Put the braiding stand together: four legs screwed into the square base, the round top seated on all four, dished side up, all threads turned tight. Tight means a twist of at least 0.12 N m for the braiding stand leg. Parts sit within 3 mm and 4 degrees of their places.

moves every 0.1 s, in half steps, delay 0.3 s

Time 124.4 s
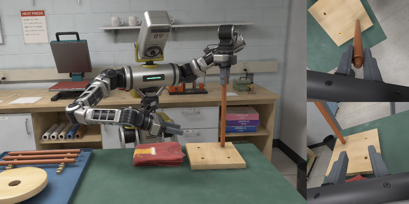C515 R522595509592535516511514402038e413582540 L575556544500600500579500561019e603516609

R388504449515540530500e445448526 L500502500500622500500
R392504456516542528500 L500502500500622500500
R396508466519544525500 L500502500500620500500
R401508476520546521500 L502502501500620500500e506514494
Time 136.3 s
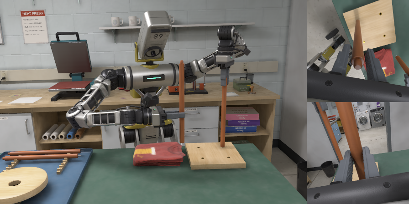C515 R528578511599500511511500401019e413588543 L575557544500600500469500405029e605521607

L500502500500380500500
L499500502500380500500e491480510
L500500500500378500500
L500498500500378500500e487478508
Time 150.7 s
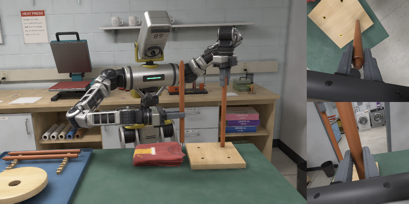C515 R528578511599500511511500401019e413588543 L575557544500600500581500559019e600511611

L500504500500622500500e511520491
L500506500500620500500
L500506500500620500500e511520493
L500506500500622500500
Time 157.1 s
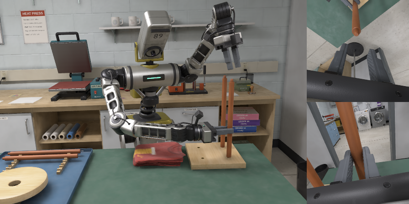C515 R577598517599499511511500401019e459597545 L577535516522597487577492564037e574504591

L494552504501392530500e520528485
R500500500 L494556504505392525500e523528489
R488496498 L495554503503390516500e523522493
R472496497 L497548501501390509496e526520498
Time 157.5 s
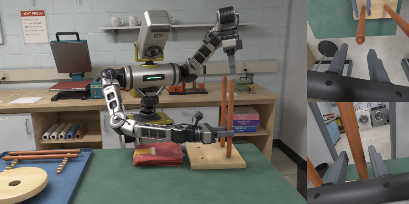C515 R577600517599500512512500401038e460598546 L576541516512599493519504598033e576508589

R447494493 L497536501501390504500
R427490491502500501500 L500524500499398502500
R409488483503502503500 L500512500500436500500
R396486476504504508500 L500502500500476500470
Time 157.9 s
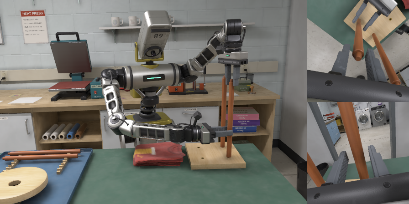C515 R573599517599500512512500401038e453598544 L575554517500600500434500575030e582513587

R390488464503508516500 L500500500
R390490451507512523500
R389494440511516531500
R388496436512518535500 L500500500500510500500
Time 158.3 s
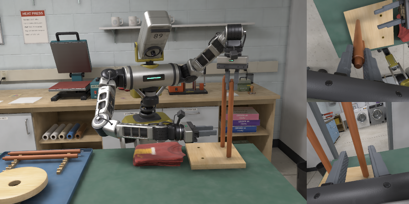C515 R553596513599504509509502400038e432594541 L575556517500600500410500544019e583513588

R387496435513522536500 L500500500500550500500
R383498440518526535500e427406505 L500500500500594500500e507506498
R380502450520530534500 L500500500500616500500
R379502458520534534500 L500502500500622500500
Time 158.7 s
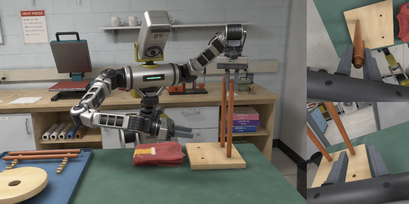C515 R529595500596527498495510401038e412577539 L575556517500600500414500550019e583514587

R378504466523538533500 L500502500500622500500e507512498
R380504473524540529500 L500502500500620500500
R382506482525542527500 L498502499500620500500
R387508490524544523500 L500502500500622500500e507510498
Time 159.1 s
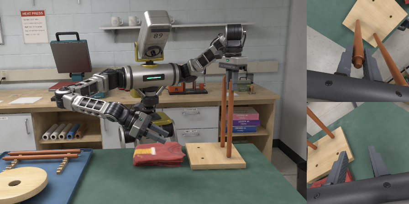C515 R503595490584551482468520407038e398560544 L575556517500600500481500598019e585516587

R392508500525546519500 L500502500500622500500
R395510505527548515500 L500502500500620500500
R398510511527548513500 L500502500500620500500e507508498
R400510516526548511500 L500502500500622500500
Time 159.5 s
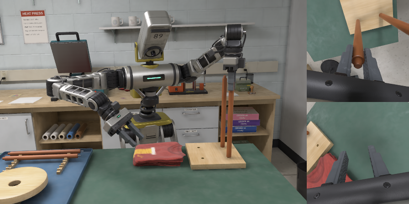C515 R481597487567568470440526424038e389554551 L575556517500600500556500583019e586518586

R403508521525550508500 L499502502500622500500
R408512524523550506500 L500502500500620500500e503508497
R412512530523550501500 L500502500500620500500
R414512537523550499500 L500502500500622500500
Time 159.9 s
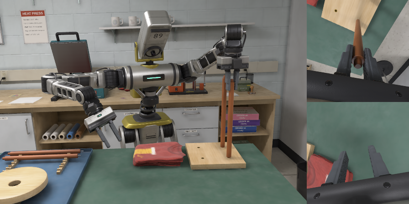C515 R455599490546581463414531461038e379553563 L575556517500600500600500497019e588521585

R417512540521552499500 L502502501500622500500e505508497
R419514541520552496500 L502502501500620500500
R419514541520552496500 L500502500500620500500
R419514543518552495500 L502502501500622500500e503506499
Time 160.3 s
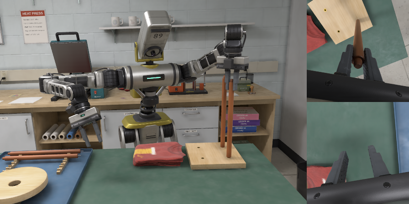C515 R436601497532587463406534501038e373555575 L575556517500600500560500420019e588523584

R424512546517552493500 L502502501500622500500
R427514550514552490500e486524569 L500502500498620499500
R431514551512552489500e489530572 L502502501500620500500
R432514553510552489500 L500502500498622499500
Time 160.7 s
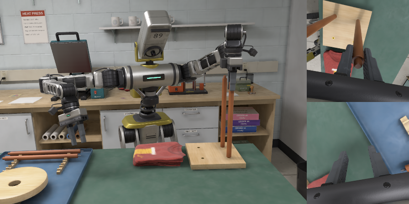C515 R421604505522591465414535537038e369558584 L575556517500600500486500401019e589524584

R433516556508554488500 L500502500498622499500e504506499
R433516558508554488500 L501502498500612500510
R433516558508554488500 L501502498500570500500
R433514556508552488500e510516571 L500500500498526499500
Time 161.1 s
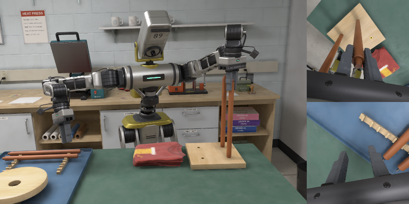C515 R404607518515593465442537573038e367565605 L575556517500600500409500459019e589526583

R439512550506546489500e513518563 L500498500
R450512543505540491500e513514551 L500498500500500500500
R465510531504530493500e510508535
R477506520503518497500e506504519
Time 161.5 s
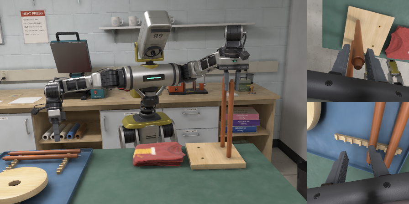C515 R391610528511593465474536590038e368567617 L575557517500600500400500501029e589527583

R488502511503508499500
hold
hold
hold
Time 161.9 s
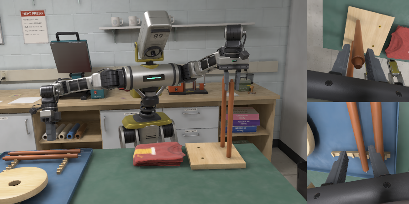C515 R383612536508594466497534594038e370570626 L575557517500600500400500501029e589527583

R499510496499500502493 L500500500500450500500e499492504
R499522491499502504500 L500500500500400500500
R498536487500502506500 L500498500500382500500
R497546482500502506500 L500500500500380500500e499492504
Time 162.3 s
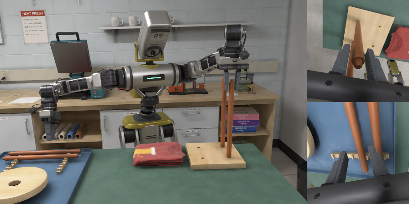C515 R382613536507594466498534594031e370570626 L575557517500600500401500487029e589526583

R498552480500502506500 L500500500500378500500
R498554480500502506500e495502477 L500500500500378500500
R499546483 L500500500500380500500
R500534487 L500500500500380500500e496490505
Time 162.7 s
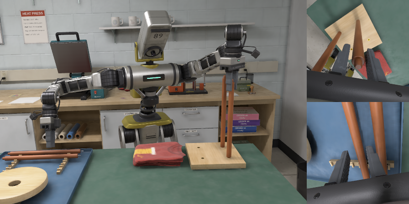C515 R382622532502594466498534594031e369569622 L575556517500600500448500415029e589525584

R500522494 L500500500500378500500
R502514494 L500498500500378500500
L500500500500380500500e497490503
R500502500500500500469 L500500500500380500500
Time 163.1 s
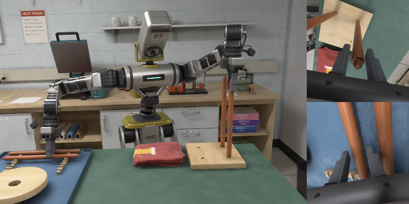C515 R382630530501594466498534594031e369569619 L575557517500600500523500403029e588524584

L500500500500378500500
L500500500499378502500e496488505
L500500500500380500500
R500498500 L500500500500380500500
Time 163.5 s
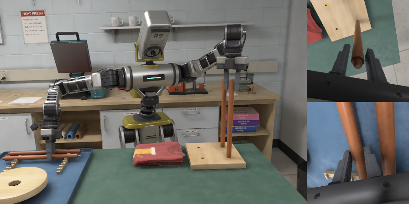C515 R382631529501594466498534594019e368569618 L575556517500600500590500457029e588522585

R501492498 L500500500500378500500e496490505
R501482498 L500500500499378502500
R500466500 L500500500500380500500e492486506
R499456502 L500500500500380500500
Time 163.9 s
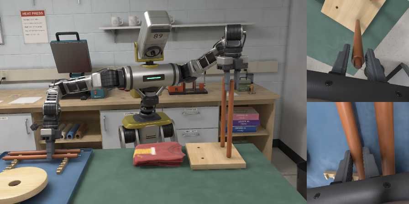C515 R382631529501594466499534594019e368569618 L575557517500600500590500544029e587520585

R500450500 L500498500500380500500
R500452500 L500500500500378500500e492488506
R500462500 L500500500500378500500
R500476500 L499500502500380500500
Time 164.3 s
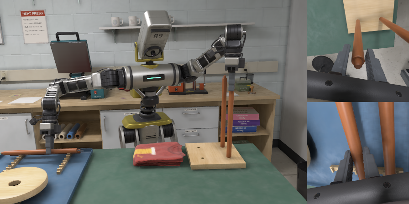C515 R382623529501594466499534594019e368568619 L575556517500600500522500598029e585517586

R501488498 L500500500500380500500e492488506
L500500500500388500471
L500500500498428499500
hold
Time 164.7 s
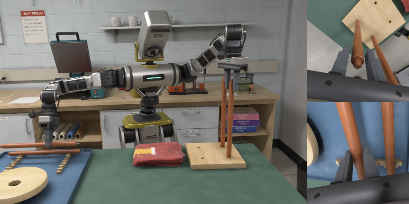C515 R382616529501594466499534594019e368568619 L575556517500600500437500578029e584515587

L500500500500496500500
hold
hold
R506498496499494502500 L500502500500550500500
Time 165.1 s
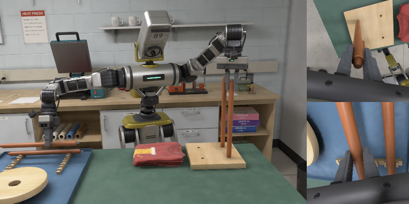C515 R382616529501594466498534594019e368568618 L575556517500600500410500545019e583513588

R511494487499486504500e499504489 L500502500500600500500e507508498
R520490477496476505500e497502476 L500502500500620500500
R528488467496466507500e495498471 L500502500500620500500
R537484459495456509500 L500504500500620500500
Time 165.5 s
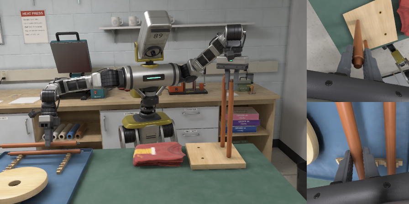C515 R383616528501594466495534594019e368567618 L575556517500600500424500565019e583514587

R541482452494450511500 L500504500500622500500
R543482451494448511500 L500504500500622500500e507512498
R543480451494446511500 L500504500500620500500
R543480451494446511500 L500504500500620500500
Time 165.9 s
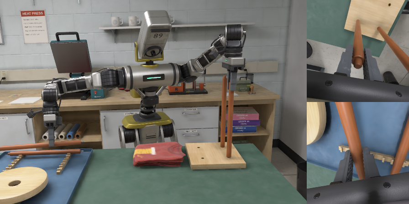C515 R389613521506593464468536588019e367567611 L575556517500600500503500600019e585516587

R545480454492448510500 L500504500500622500500e507510498
R546482456491448510500 L500504500500622500500
R547482459489448509500 L500504500500622500500
R549482459487448506500 L500504500500620500500e505510497
